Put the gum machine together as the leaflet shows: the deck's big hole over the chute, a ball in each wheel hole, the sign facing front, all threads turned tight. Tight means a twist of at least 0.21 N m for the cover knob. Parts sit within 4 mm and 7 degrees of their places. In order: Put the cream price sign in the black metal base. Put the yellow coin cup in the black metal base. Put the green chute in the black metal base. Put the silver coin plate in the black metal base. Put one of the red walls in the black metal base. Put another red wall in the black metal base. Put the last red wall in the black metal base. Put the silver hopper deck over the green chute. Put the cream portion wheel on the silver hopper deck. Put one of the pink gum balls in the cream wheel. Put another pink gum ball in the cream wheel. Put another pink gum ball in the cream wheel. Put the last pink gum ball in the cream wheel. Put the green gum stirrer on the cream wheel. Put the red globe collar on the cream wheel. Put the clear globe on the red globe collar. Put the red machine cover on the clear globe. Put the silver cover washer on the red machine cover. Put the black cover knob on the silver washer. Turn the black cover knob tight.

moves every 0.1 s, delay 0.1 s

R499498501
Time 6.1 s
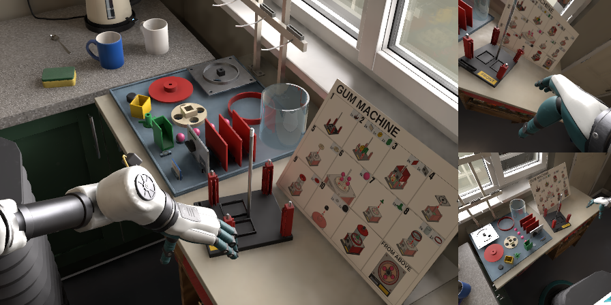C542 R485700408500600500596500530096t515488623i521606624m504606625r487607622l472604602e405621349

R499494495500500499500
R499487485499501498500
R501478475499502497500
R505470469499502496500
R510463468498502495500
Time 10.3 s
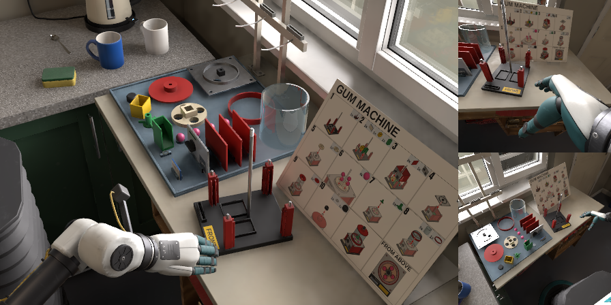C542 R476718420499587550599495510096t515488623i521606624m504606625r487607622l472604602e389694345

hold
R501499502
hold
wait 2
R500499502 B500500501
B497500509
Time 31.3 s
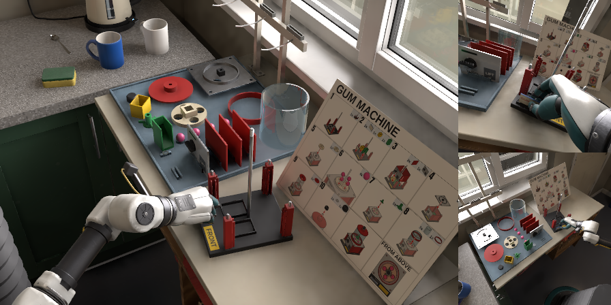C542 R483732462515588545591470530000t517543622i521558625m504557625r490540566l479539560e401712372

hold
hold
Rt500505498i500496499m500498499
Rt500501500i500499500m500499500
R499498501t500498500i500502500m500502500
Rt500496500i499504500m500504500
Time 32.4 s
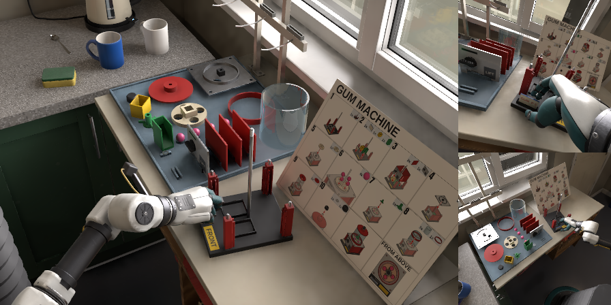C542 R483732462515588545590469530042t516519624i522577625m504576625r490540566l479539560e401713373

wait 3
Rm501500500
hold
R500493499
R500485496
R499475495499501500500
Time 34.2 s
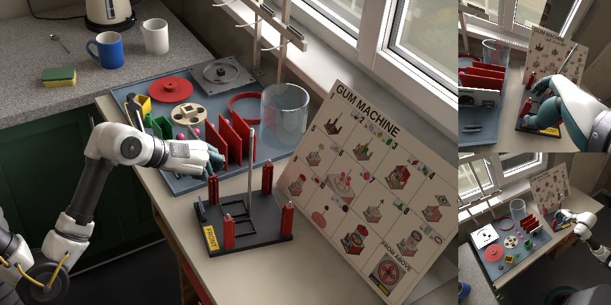C542 R483708473520592535597477506053t515513625i524581625m507580625r490540566l479539560e406725416

R500497541496514505500
R500506536497512504500
R500513524498509503500
R500513510499505502500
hold
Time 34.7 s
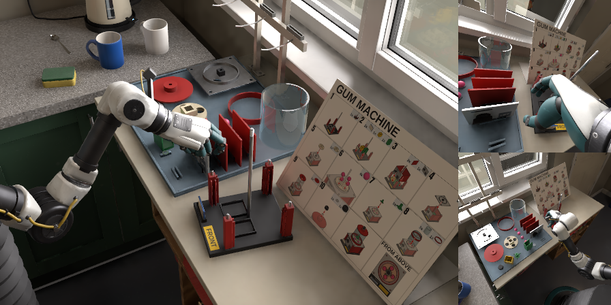C542 R484710489518595526598484488053t515513625i524581625m507580625r490540566l479539560e399722449

hold
hold
hold
B499502503
B495508515
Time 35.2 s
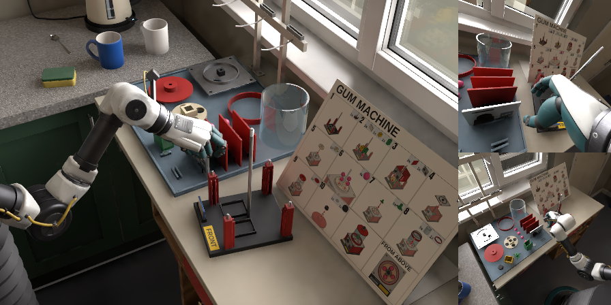C542 R484712490518595526598485486053t515513625i524581625m507580625r490540566l479539560e398722450

R497498501 B489517532
B483525548
B480530557
B479532560
B481529555
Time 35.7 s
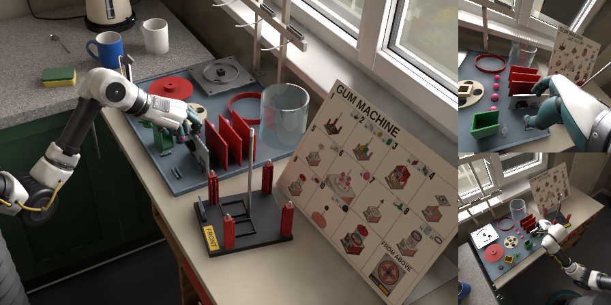C542 R465712513515595528599485499053t515513625i524581625m507580625r490540566l479539560e385722463

B485522542
R504500498500501500500 B492512524
hold
hold
hold
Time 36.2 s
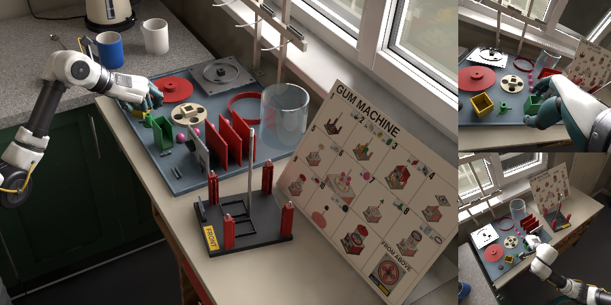C542 R444711532512595529598484511053t515513625i524581625m507580625r490540566l479539560e372722472

hold
hold
hold
hold
R500499499
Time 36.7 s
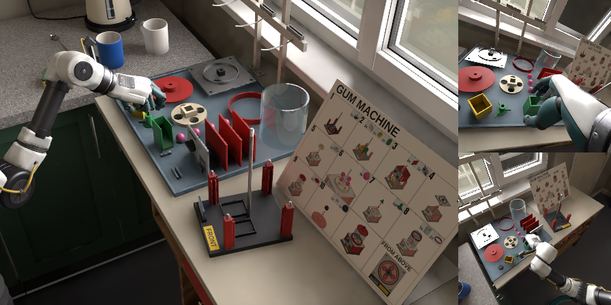C542 R445711532512595529598485511053t515513625i524581625m507580625r490540566l479539560e372722472

hold
hold
hold
R496492512499504501500
R495486524498508503500
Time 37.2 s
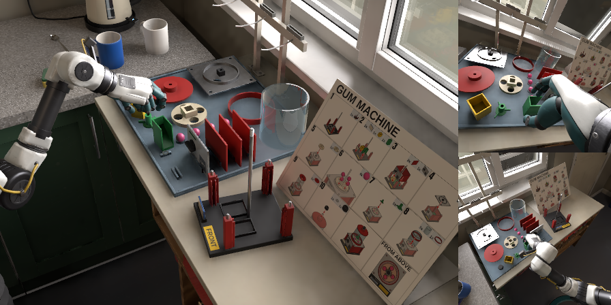C542 R445712531511595529598485511053t515513625i524581625m507580625r490540566l479539560e372722472

R493486538497513504500
R491491546496517505500
R487499549496519506500
R486506547497519506500
R486517538497517506500
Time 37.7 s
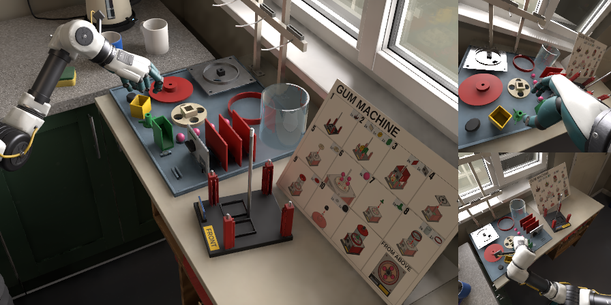C542 R442708550510597521599493488053t515513625i524581625m507580625r490540566l479539560e369707491

R488525526498515505500
R492528513499511504500
R496524506500506502500
R498515501
R498507500
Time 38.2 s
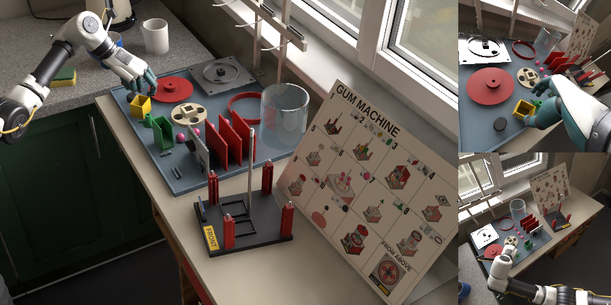C542 R438720562506598516594500466053t515513625i524581625m507580625r490540566l479539560e368697499

R498501499500500500500
hold
hold
R499498500
hold
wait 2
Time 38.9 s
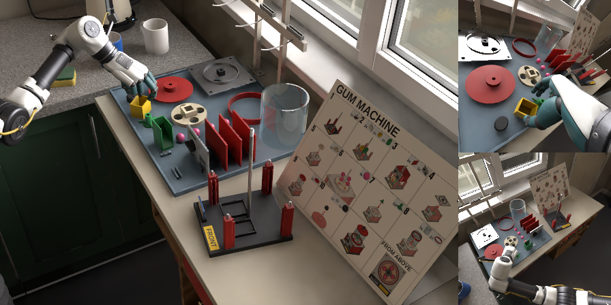C542 R438722562506598516594500465053t515513625i524581625m507580625r490540566l479539560e368697499

hold
hold
R498498498
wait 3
R497507500500499500500
R496517500500498500500
R497522500
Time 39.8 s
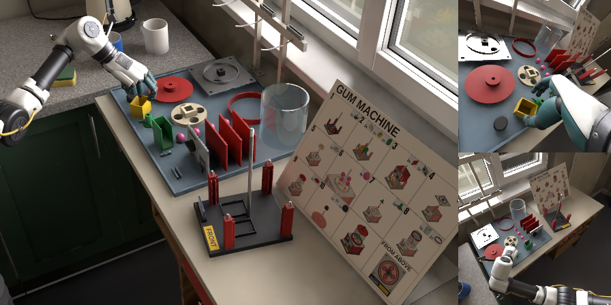C542 R437723562506598516594500466053t515513625i524581625m507580625r490540566l479539560e368698498

R498518500
R499510500
hold
hold
hold
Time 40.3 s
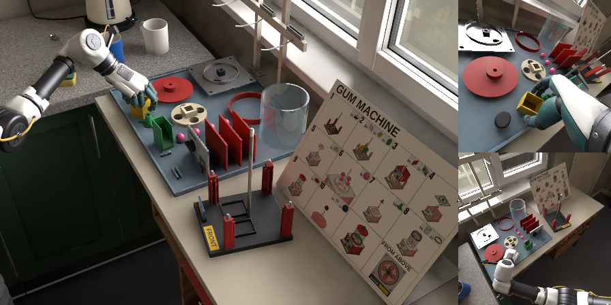C542 R437731562506599516594500467053t515513625i524581625m507580625r490540566l479539560e367701497

Rt500505499i500495500m500496500
hold
Rt500505500i500495500m500496500
Rt500504500i500495500m500496500
Ri500495500m500496500
Rt500504500i500496500m500496500
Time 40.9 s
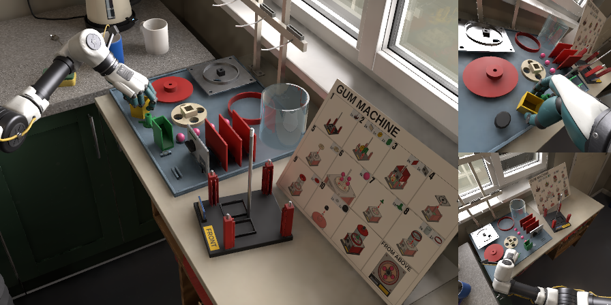C542 R437731562506599516594500467040t515519624i524574625m507575625r490540566l479539560e367701497

Ri500496500m500496500
Rt500504500i500496500m500496500
Rt500498500i500501500m500496500
Rt500506499i499498500m500499500r500500499l500500499
Rt501514498i499495499m500496499r500500497l500500497
Rt501521495i499491498m499494497
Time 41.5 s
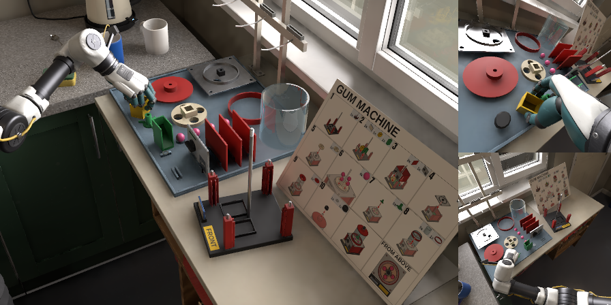C542 R437731562506599516594500467035t515520624i524571625m507571625r490540566l479539559e367701497

Rt501518496m499493497r500500497l501500497
Rt501519495i499489497m499490497r500500497l501501497
hold
Ri499489498r500500497l500500498
Ri499490498r500500497l500500498
R499496499
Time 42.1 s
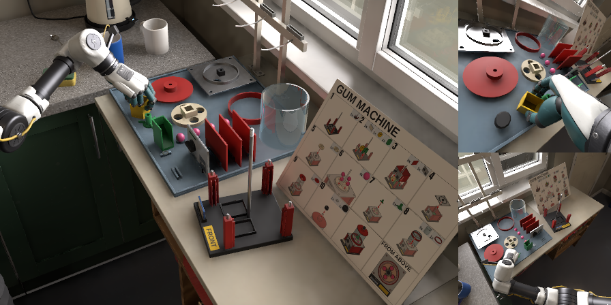C542 R437731562506599516594500467033t515523624i524570625m506570625r490540560l479540554e367701497

R499489499r500501498l500501498
R500479498501502500500
R503469495501505500500
R509463490500507500500m500491497r500501499l500501499
R518459480499510499500
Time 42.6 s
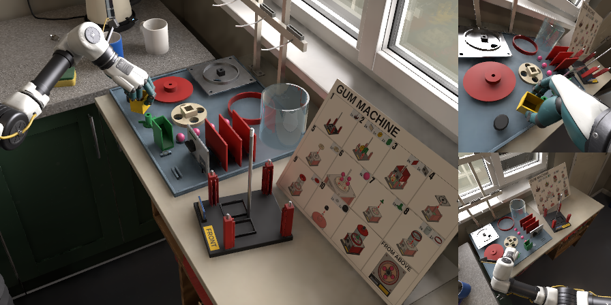C542 R437724561506598517593500464033t515523624i524570625m506570625r490541558l478541552e368699498

R525459472500512499500
R532462465500514500500r499501499l500501499
R535467462500515500500
R536471459500515500500
R536474457500515500500
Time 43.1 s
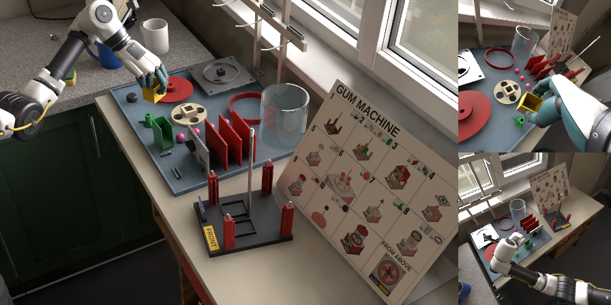C542 R451706547510598515584500445033t515523624i524570625m506570625r490542556l478542551e379692497

R535477456499516500500
R535480455499516500500
R535482454500516500500
R536484453500516500500
R535486452500516500500
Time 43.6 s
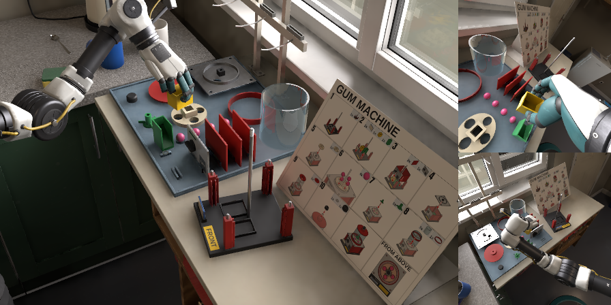C542 R470696525513598512566500425033t515523624i524570625m506570625r490542556l478542551e395686490

R533488451500516500500
R532491449500516500500
R531494448500515499500
R529499448500514499500
R527504447500513500500
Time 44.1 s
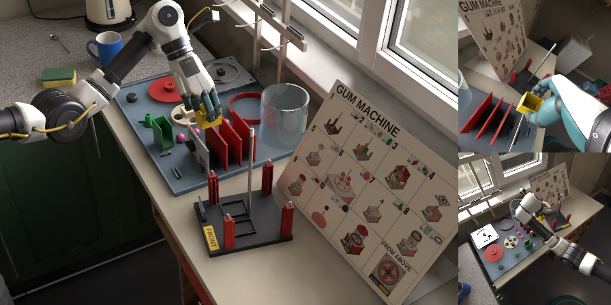C542 R488692499516598508542501409033t515523624i524570625m506570625r490542556l478542551e409679480

R524512448500511500500
R520521449499508500500
R514534456499505500500
R508542466
R503546478
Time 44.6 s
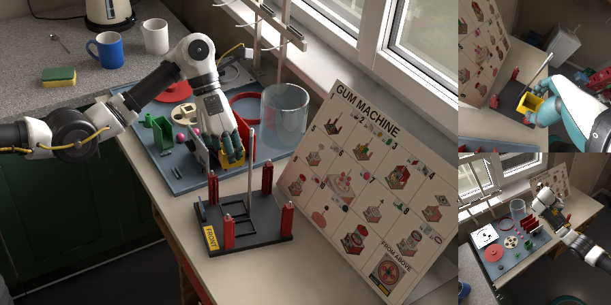C542 R501701474516599505526500404033t515523624i524570625m506570625r490542556l478542551e417682465

R500544487
R498536494
R498527497
R498515499
R498505499
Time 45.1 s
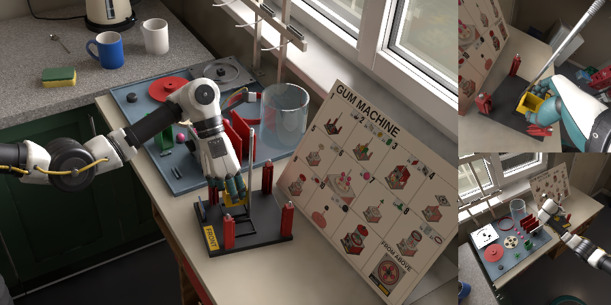C542 R502722467517598505526500403033t515523624i524570625m506570625r490542556l478542551e415693457

hold
hold
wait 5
R498499499503500498500
R497501498506500497500
R496502497508500496500
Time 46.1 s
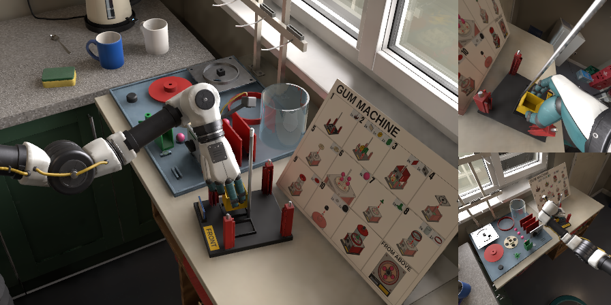C542 R502724467517598506526501403033t515523624i524570625m506570625r490542556l478542551e415694456

R496502498509499496500
R497502498509499496500
R497501498507500497500
R498503499
R498504500
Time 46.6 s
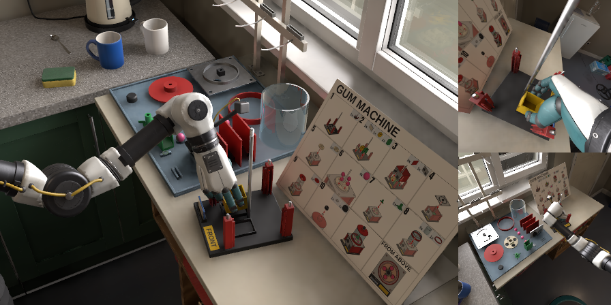C542 R502726467524595519527513405033t515523624i524570625m506570625r490542556l478542551e414701446

R498504499
R497500497
R497498496
R497497497
R498499499497500501500
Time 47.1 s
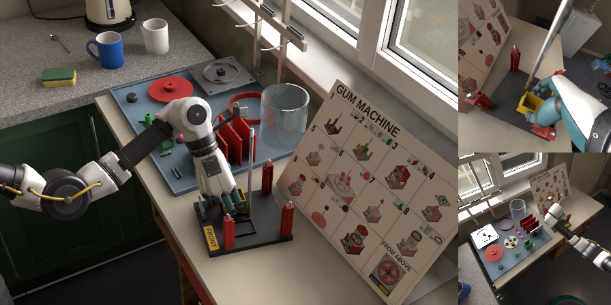C542 R501727466524595520527513405033t515523624i524570625m506570625r490542556l478542551e413702444

R499499502494500502500
R500500504492500503500
R500501504492500503500
R500502504493500503500
R500503504494500502500
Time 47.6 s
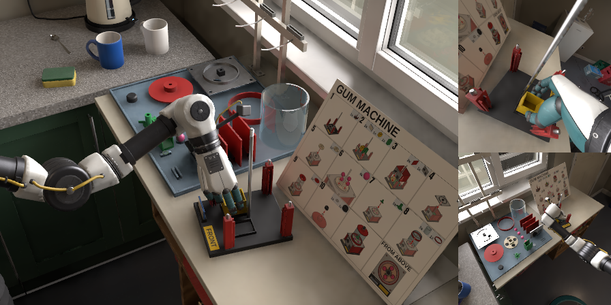C542 R501729467520598510526505404033t515522624i524570625m506570625r490542556l478542551e414698453

R499501503496500501500
R499500501
R499499500499500500500
hold
hold
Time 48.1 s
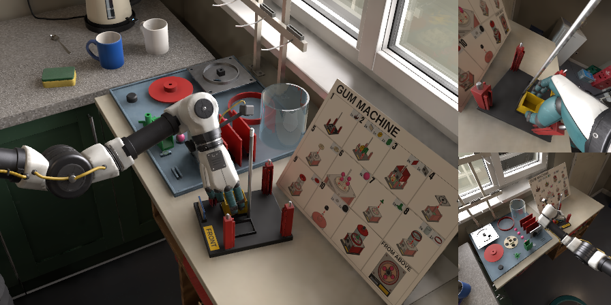C542 R502730468518598505526500404033t515522624i524570625m506570625r490542556l478542551e413696457

Rt500514497i499492498m500493498r500501499
Rt500505499i500497499m500498499r500501500
Rt500499500i500501500m500501500r500499500
Rt500497500i500503500m500503500r500499500
Rt500495500i500505500m500505500
Rt500491500i500511500m500510500r500499504l500498503
Rt500493500i500508500m500508500l501497505
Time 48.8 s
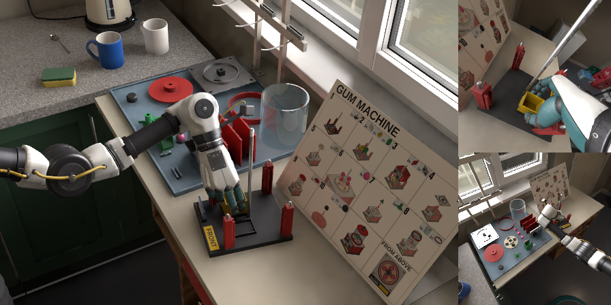C542 R502730468518598505526500404041t515518624i524574625m506574625r490541556l478542551e413696457

Rt500496500r500499507l500499503
Rl501499505
Rr500500504
Rl501499504
Rr500500502
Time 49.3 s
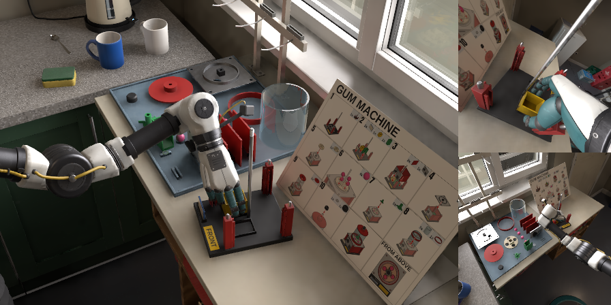C542 R502730468518598505526500404054t515513624i524581625m506581625r490540564l479539558e413696457

R498496499
R496488499
R495478499500499500500
R494467502499495499500
R493462506497490499500
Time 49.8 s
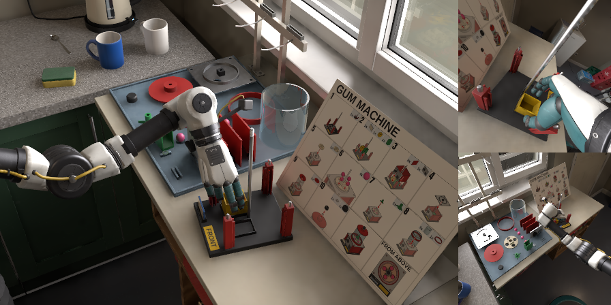C542 R501725468518598505527500404054t515513624i524581625m506581625r490540566l479539559e414696456

R491463519495483498500
R489468532494477498500
R487475540493473496500
R485481540493472495500
R483486539494472495500
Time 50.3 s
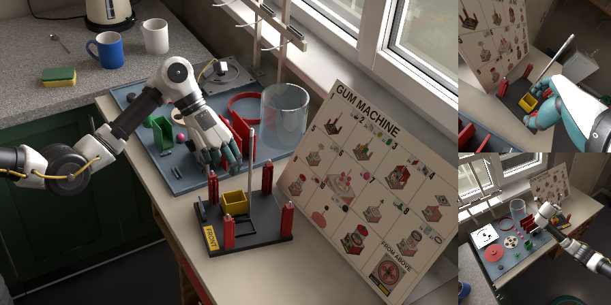C542 R497709481521598502559489420054t515513624i524581625m506581625r490540566l479539559e411698459

R481488538495472495500
R479490535496472495500
R477491534497471495500
R476493533498471495500
R474494533499471495500
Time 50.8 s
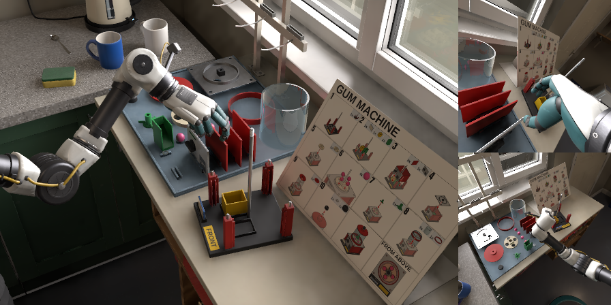C542 R487704500528596506588477459054t515513624i524581625m506581625r490540566l479539559e403707462

R472495531499472495500
R470495530499472496500
R468497529500471496500
R466498528501471497500
R464502526501472497500
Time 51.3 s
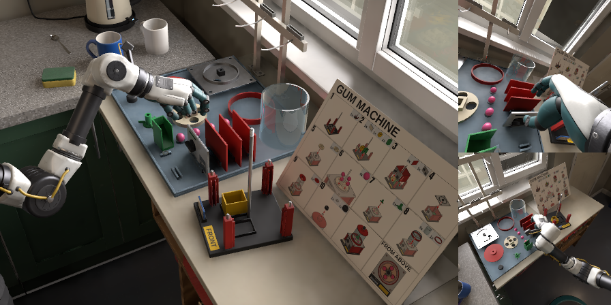C542 R471703517528594521594469511054t515513624i524581625m506581625r490540566l479539559e393717459

R462505525501472497500
R464512521501474498500
R470518516501477498500
R480523509501484499500
R491523503501491500500
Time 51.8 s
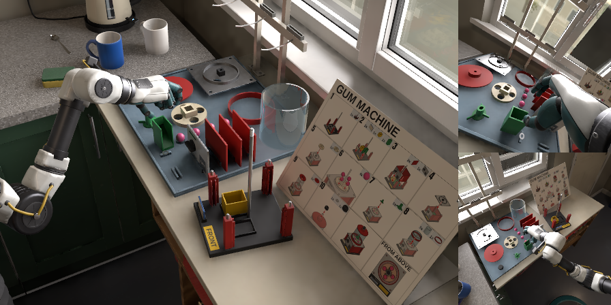C542 R456709527522592531581465546054t515513624i524581625m506581625r490540566l479539559e387723455

R497515500500496501500
R499506500500498500500
hold
hold
hold
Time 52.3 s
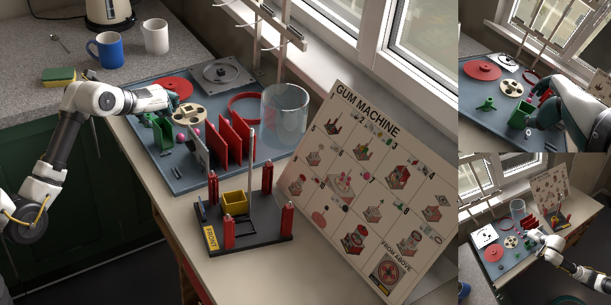C542 R455715528520592533579465551054t515513624i524581625m506581625r490540566l479539559e385726449

hold
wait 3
R500508501501500501500t500503500i500499500m500499500
R501518502t500509500i500496500m500496500r500500499l500500499
R500523501t500504500i500498500m500499500r500500501l500500501
R499518501500500501500t500510499i500495500m500495500r500500498l500500499
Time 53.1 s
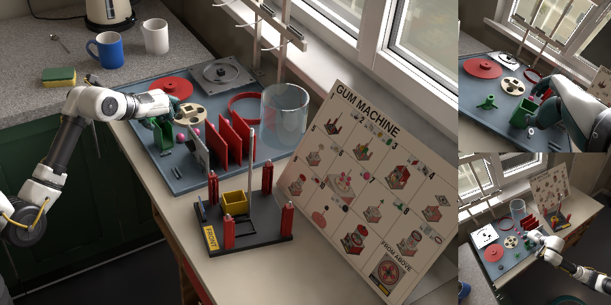C542 R456721528519592533579466551045t515518624i524579625m506579625r490540565l479539559e383727447

R498510500t500497500i500499500m500499500r500500501l500500501
Ri500501500
Ri500502500
Ri500501500m500501500
hold
Rt500505500i500495500m500496500
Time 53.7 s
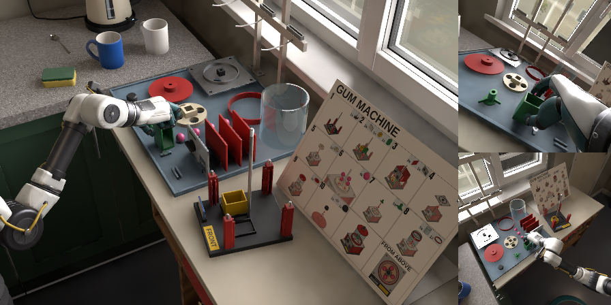C542 R456724528518593533579466551047t515516624i524578625m506578625r490540566l478539560e383727447

hold
Rt500505500i500495500m500496500
Rt500504500i500495500m500496500
Rt500504500i500495500m500496500
Rt500504500i500495500m500496500
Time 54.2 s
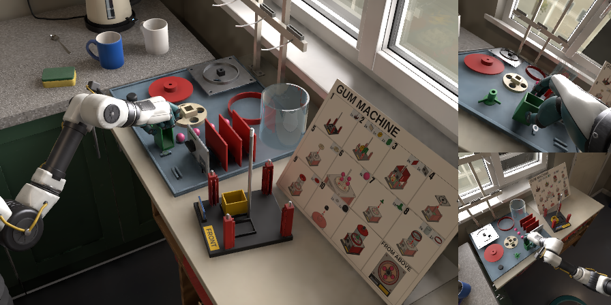C542 R456724528518593533579466551036t515521624i524572625m506572625r490540566l478539560e383727447

Rt500499500i500500499m500496500
Rt500503500i500498500m500499500
Rt501511498i499495499m500497499r500500498l501500498
Rt501518496i499491499m500495498r500500497
Rt501520495i499490498m500492497l501501497
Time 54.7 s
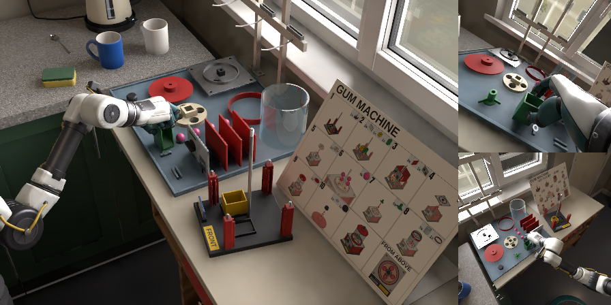C542 R456724528518593533579466551033t515523625i524570626m506570625r490540565l479539559e383727447

Ri499489497m500491497r500500497l501500497
Rr500500497l501500497
Rt502519495l500500498
Ri499490498r500500497l500500498
R499497500
R499489500501501499500r500501497l500501498
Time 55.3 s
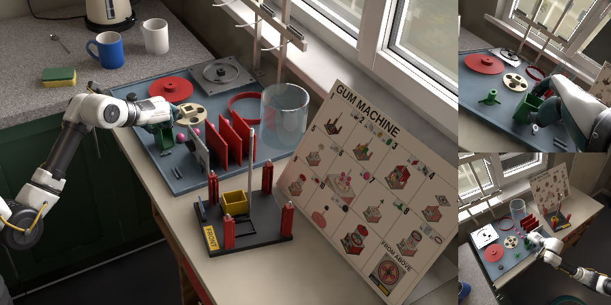C542 R456724528518593533579466551031t515523624i524569625m507569625r490540561l479539555e383727447

R499478499501503499500
R500466497501507498500
R502457493501512497500r500501498l500501498
R505451486502517496500
R510447479502521495500
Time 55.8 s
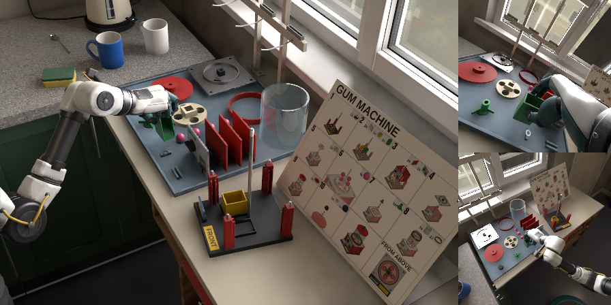C542 R457713527523592533583464543031t515523624i524569625m507569625r490541558l478541552e384725452

R515448471501523495500r499501499l500501499
R519452464501524495500
R523457459500525495500
R526462456499527495500
R527466455499527496500
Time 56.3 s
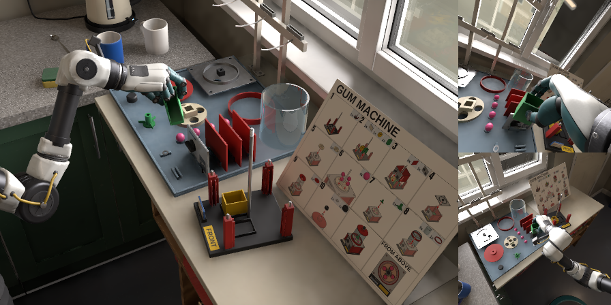C542 R467687509543588520589455503031t515523624i524569625m507569625r490542556l478542551e394716460

R528470453499528497500
R529473452499528499500
R531476450499528500500
R532478450500528500500
R532480450500528501500
